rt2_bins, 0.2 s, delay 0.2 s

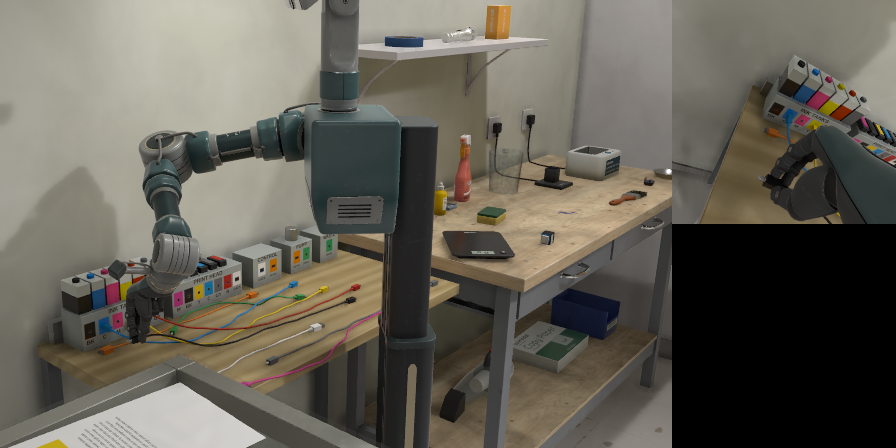R 441 38 88, 10 3 -99, 49 -87 3, 4, tips 14 37 125, 24 56 126, 6 56 126, -10 43 56, -22 42 51. Base. Camera 219 1478 746, -11 -95 -29, -99 11 2

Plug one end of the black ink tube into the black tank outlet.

0 135 126 123 127 128 99 255 128 128 128 128 128 128 128 128 128 128 128 128 128 128 128 128 128 128
